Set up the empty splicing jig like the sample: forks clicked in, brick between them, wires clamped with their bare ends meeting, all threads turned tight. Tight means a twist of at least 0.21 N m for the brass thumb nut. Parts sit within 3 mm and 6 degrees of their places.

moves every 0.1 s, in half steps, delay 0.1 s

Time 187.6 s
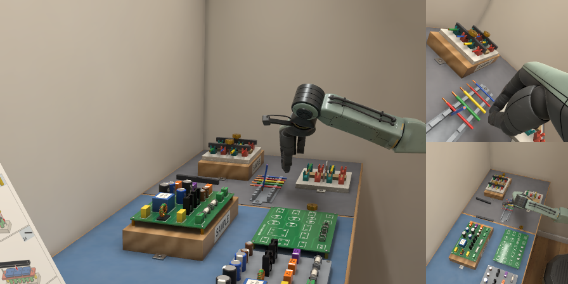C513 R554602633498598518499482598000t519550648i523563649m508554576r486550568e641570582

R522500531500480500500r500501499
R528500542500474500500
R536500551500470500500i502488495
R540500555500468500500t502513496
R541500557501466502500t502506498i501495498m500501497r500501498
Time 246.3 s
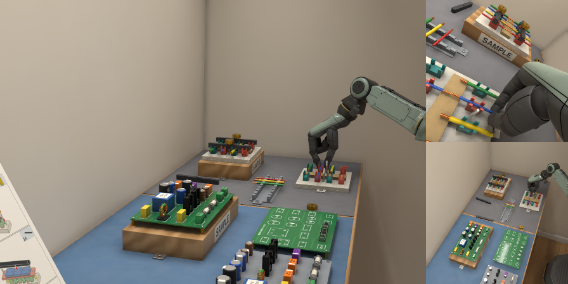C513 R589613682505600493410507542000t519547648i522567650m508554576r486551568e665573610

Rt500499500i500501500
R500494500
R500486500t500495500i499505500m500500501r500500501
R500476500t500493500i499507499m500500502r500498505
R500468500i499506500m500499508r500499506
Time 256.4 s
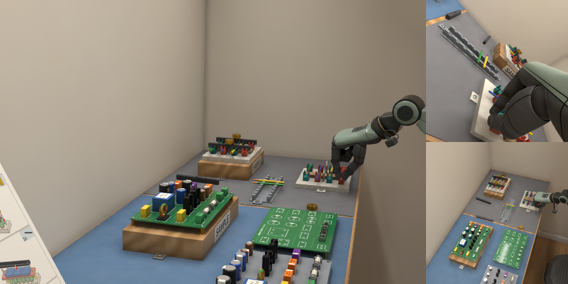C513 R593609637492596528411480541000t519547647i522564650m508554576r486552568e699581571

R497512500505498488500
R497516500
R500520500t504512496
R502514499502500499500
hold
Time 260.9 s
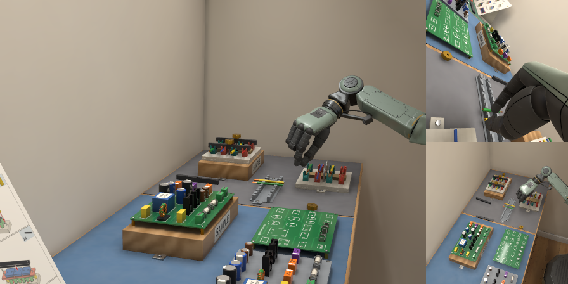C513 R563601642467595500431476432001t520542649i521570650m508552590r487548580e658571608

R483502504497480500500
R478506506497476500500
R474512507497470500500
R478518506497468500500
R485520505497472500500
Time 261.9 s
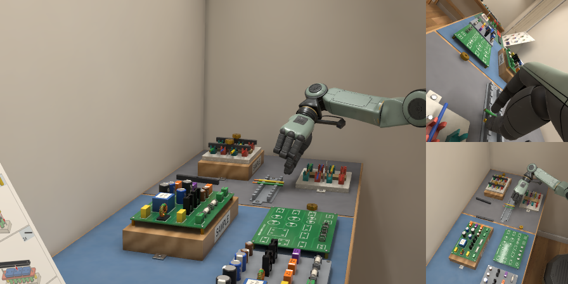C513 R556608644470594484460473412001t520542649i521570650m508552590r487548580e643558622

hold
R490516498
R483534496
R482540494
R483534496
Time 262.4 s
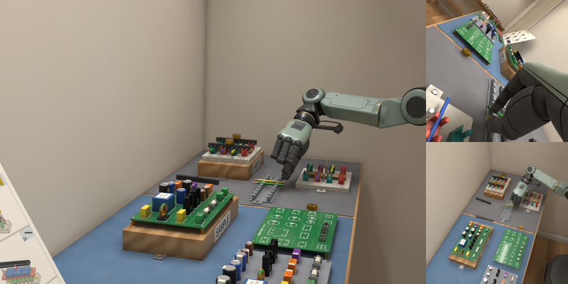C513 R554613643470594484460473412001t520542649i521570650m508552590r487548580e641557622

R490518498
R497506497
hold
hold
Rt500503499i500499500
Rt500506499i501496500
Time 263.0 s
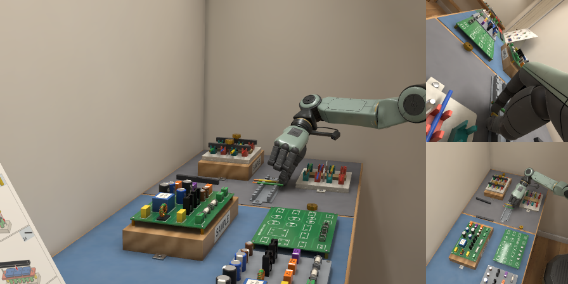C513 R552616642470594485460473412000t520542649i522569650m508552590r487548580e639556623

Rt500506500
Rt499500500i500498500
Rt500504498i500495498m500500499r500500499
Rt501509496i501490496m500499496r500500496
Rt502512496i502489496
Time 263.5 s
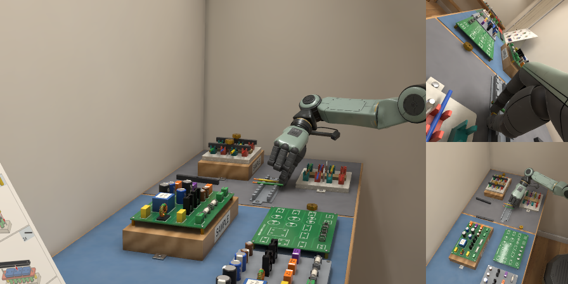C513 R552616642470594485460473412000t519544649i522567650m508552590r487548580e639556623

Rt501509497i501492497m500500496r500500496
Rt501505499i501496499m500500496r500500497
Rm500500496r500500497
Rm500500496r500500497
Rm500500496r500501497
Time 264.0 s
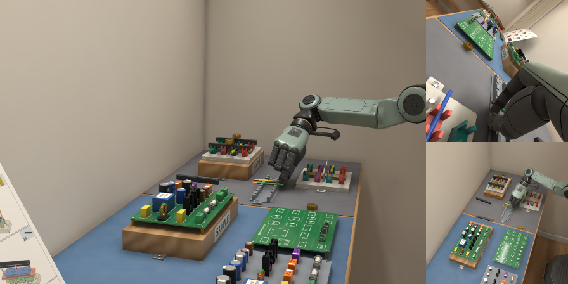C513 R552616642470594485460473412000t520545648i522567650m508552583r487549574e639556623

hold
R500498500m500501497r500501498
R500488500
R500480500500502500500r500501498
R502476499500514500500
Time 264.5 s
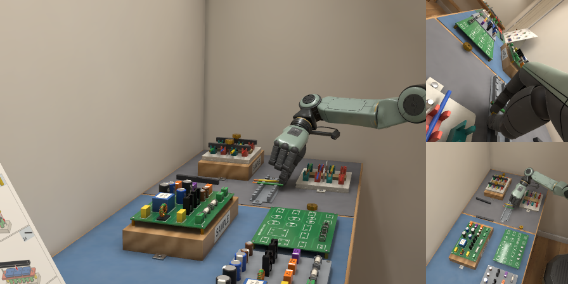C513 R552615642470594485460473412000t520545648i522567650m508553578r487550571e639556623

R504472499500526500500
R510470496502532499500t501506498i501494498
R515470495502534499500t501505498i500495498m500501499r500501499
R519474494500536500500t501506498i501493498
R524480495500538500500t501508498i501492497m500501498
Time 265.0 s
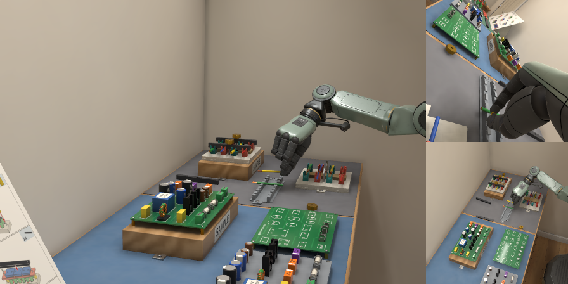C513 R555607642468595494438474426000t520545648i522567650m508554578r487551569e652568612

R530486495500538500500t501509497i501491497r500500499
R530490495502536499500t501511497i501490496
R527494495502532499500t502512496i502489496
R524498495502528499500t502513496i502488496
R521500497502522499500
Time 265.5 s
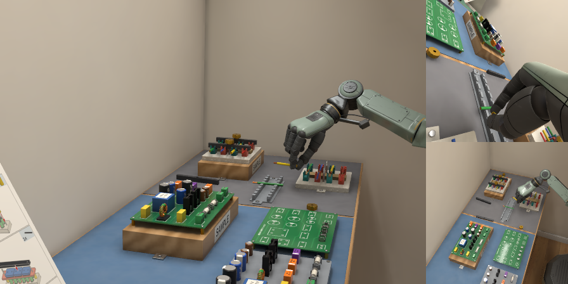C513 R562603642468595505418475449000t520546648i522566650m508554576r487551568e663575601

R517500498500520500500
R520502496500524500500
R527502495502530499500t501508498i501492497
R530500495502534499500t501504499i501495498
R532498494502536499500t501506498i501494498
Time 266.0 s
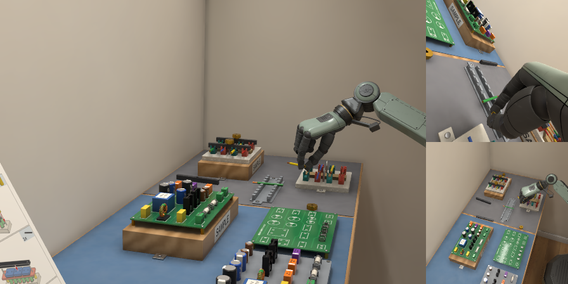C513 R569604641472595513407476473000t520546648i522567650m508554576r487551568e675580590

R532500494502538499500t501508497i501492497
R530500495502538499500t501509497i501491497
R529500496502534499500t501510497i502489497
R526500496502530499500t501512496i502488496
R520500499502524499500
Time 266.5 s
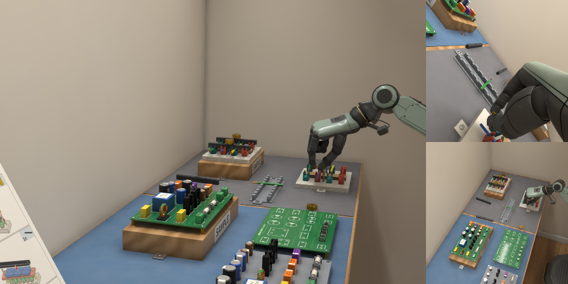C513 R577604640479595522403477504000t520545648i522567650m508554576r487551568e684581581

R516500500499518498500t502513496i502487495
R517504498499520498500
R520508496500526497500t501509497i501492497
R517514496502528499500t501506499i501496499
R513520497502528499500t501507498i501494498
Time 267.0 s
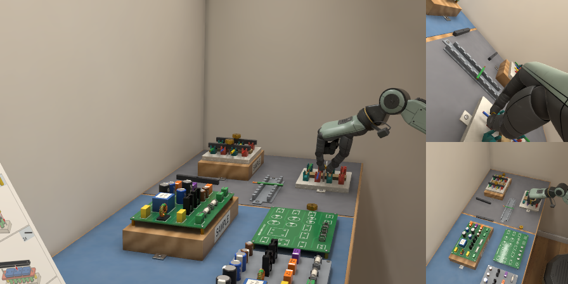C513 R583605640486596526407479529000t520545648i522566650m508554576r487551568e691581576

R507520499502522499500t501509497i501492497
R502516499500512500500t501510497i501490497
R500510500t501508497i501492497
Rt501505498i501495498
Rt501505499m500500501r500500501
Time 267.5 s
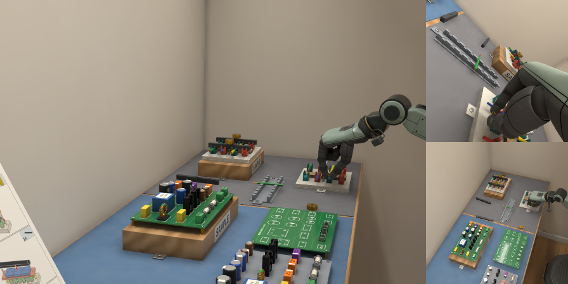C513 R585609639490596528411479541000t520546648i522567650m508554576r487551568e692581575

hold
R500500500500500497500m500499501
R497502500506498489500
R495504497511496482500
R496508495514494480500
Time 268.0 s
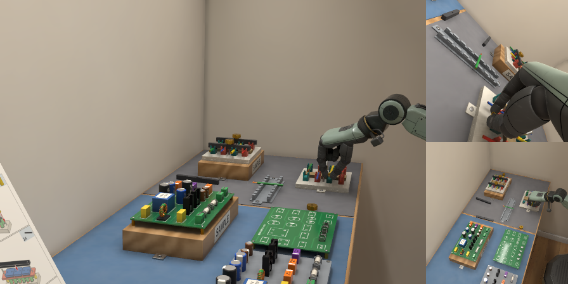C513 R585609639493595530410481540000t520545649i522567650m508554577r487551569e691581576

R496512495513494481500
R499512498508498488500
R500510500
R500510500
R500510500
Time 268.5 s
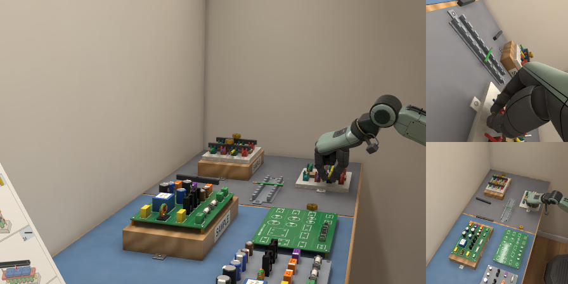C513 R585612639505592538407490536000t520545649i522567650m508553577r487551569e688581577

hold
R500502500
hold
hold
Rt501505498i501496499
